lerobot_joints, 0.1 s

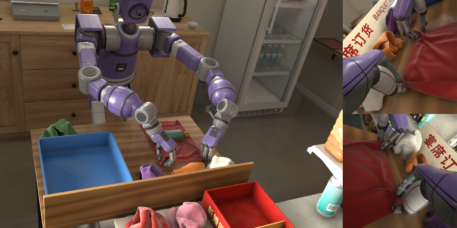R joints 110 14 -83 55 81 -49 -5, 684 12 15, 0 0 -100, 71 71 0, 18, tips 15 29 125, 21 62 126, 4 61 126, -12 63 122. L joints 113 30 -88 44 113 -55 -48, 697 189 19, 0 0 -100, -61 79 0, 0, tips 14 -39 125, 19 -50 125, 5 -48 126, -12 -46 122. Torso joints 337. Base. Camera 1686 -533 927, -75 40 -52, 38 91 16
{"right_j1.pos": 109.8, "right_j2.pos": 13.8, "right_j3.pos": -82.9, "right_j4.pos": 55.0, "right_j5.pos": 80.7, "right_j6.pos": -49.1, "right_j7.pos": -5.3, "right_grip.pos": 19, "right_thumb_x.pos": 14.9, "right_thumb_y.pos": 28.5, "right_thumb_z.pos": 124.6, "right_index_x.pos": 20.8, "right_index_y.pos": 62.3, "right_index_z.pos": 125.8, "right_middle_x.pos": 3.8, "right_middle_y.pos": 60.8, "right_middle_z.pos": 125.8, "right_ring_x.pos": -12.3, "right_ring_y.pos": 63.3, "right_ring_z.pos": 121.5, "left_j1.pos": 113.2, "left_j2.pos": 30.1, "left_j3.pos": -88.1, "left_j4.pos": 44.4, "left_j5.pos": 113.4, "left_j6.pos": -54.7, "left_j7.pos": -48.2, "left_grip.pos": 0, "left_thumb_x.pos": 14.0, "left_thumb_y.pos": -39.5, "left_thumb_z.pos": 125.0, "left_index_x.pos": 19.0, "left_index_y.pos": -50.1, "left_index_z.pos": 125.4, "left_middle_x.pos": 4.8, "left_middle_y.pos": -48.0, "left_middle_z.pos": 126.0, "left_ring_x.pos": -12.4, "left_ring_y.pos": -46.5, "left_ring_z.pos": 121.6, "t1.pos": 336.9, "forward.pos": 0.0, "left.pos": 0.0, "turn_left.pos": 0.0}

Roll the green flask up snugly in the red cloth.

{"right_j1.pos": 109.6, "right_j2.pos": 13.7, "right_j3.pos": -82.9, "right_j4.pos": 54.6, "right_j5.pos": 80.7, "right_j6.pos": -49.0, "right_j7.pos": -5.6, "right_grip.pos": 8, "right_thumb_x.pos": 14.9, "right_thumb_y.pos": 33.5, "right_thumb_z.pos": 124.5, "right_index_x.pos": 20.7, "right_index_y.pos": 56.3, "right_index_z.pos": 125.8, "right_middle_x.pos": 3.7, "right_middle_y.pos": 54.8, "right_middle_z.pos": 125.8, "right_ring_x.pos": -12.4, "right_ring_y.pos": 58.3, "right_ring_z.pos": 121.5, "left_j1.pos": 113.2, "left_j2.pos": 30.0, "left_j3.pos": -88.1, "left_j4.pos": 44.2, "left_j5.pos": 113.4, "left_j6.pos": -54.8, "left_j7.pos": -48.3, "left_grip.pos": 0, "left_thumb_x.pos": 16.8, "left_thumb_y.pos": -60.0, "left_thumb_z.pos": 117.2, "left_index_x.pos": 19.3, "left_index_y.pos": -37.9, "left_index_z.pos": 120.5, "left_middle_x.pos": 4.6, "left_middle_y.pos": -42.0, "left_middle_z.pos": 122.4, "left_ring_x.pos": -12.5, "left_ring_y.pos": -47.0, "left_ring_z.pos": 121.7, "t1.pos": 336.9, "forward.pos": -0.1, "left.pos": 0.1, "turn_left.pos": 0.0}
